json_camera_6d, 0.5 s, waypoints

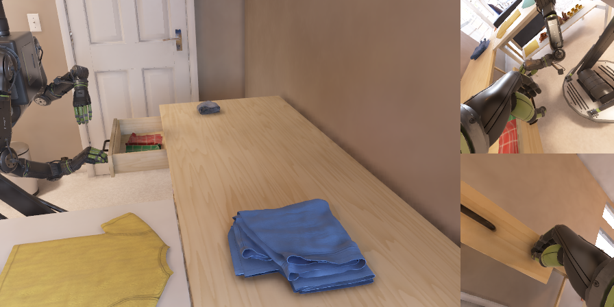R -535 26 1711, 92 24 32, 34 -88 -32, 0, tips 14 43 124, 21 52 124, 4 50 125, -12 51 121, -28 53 109. L -691 -156 1834, 1 91 41, -25 -39 89, 32, tips 15 -23 124, 21 -70 126, 4 -70 125, -12 -71 122, -28 -72 109. Base. Camera 1423, -2 -91 -41
{"right": {"position": [-0.535, 0.026, 1.711], "rotation": [-0.205, -0.402, 0.892, 0.337, -0.885, -0.321], "gripper": 0.000, "thumb": [0.014, 0.043, 0.124], "index": [0.021, 0.052, 0.124], "middle": [0.004, 0.050, 0.125], "ring": [-0.012, 0.051, 0.121], "little": [-0.028, 0.053, 0.109]}, "left": {"position": [-0.691, -0.156, 1.834], "rotation": [-0.968, 0.107, -0.227, -0.250, -0.391, 0.885], "gripper": 0.032, "thumb": [0.015, -0.023, 0.124], "index": [0.021, -0.070, 0.126], "middle": [0.004, -0.070, 0.125], "ring": [-0.012, -0.071, 0.122], "little": [-0.028, -0.072, 0.109]}, "base": [0.000, 0.000, 0.000]}

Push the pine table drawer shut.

{"right": {"position": [-0.486, 0.022, 1.720], "rotation": [-0.203, -0.401, 0.893, 0.340, -0.884, -0.320], "gripper": 0.000, "thumb": [0.015, 0.046, 0.122], "index": [0.021, 0.052, 0.125], "middle": [0.004, 0.050, 0.124], "ring": [-0.012, 0.052, 0.121], "little": [-0.028, 0.054, 0.109]}, "left": {"position": [-0.691, -0.156, 1.834], "rotation": [-0.968, 0.107, -0.227, -0.250, -0.391, 0.885], "gripper": 0.032, "thumb": [0.015, -0.022, 0.125], "index": [0.021, -0.070, 0.126], "middle": [0.004, -0.070, 0.125], "ring": [-0.012, -0.071, 0.122], "little": [-0.028, -0.073, 0.109]}, "base": [0.000, 0.000, 0.000]}
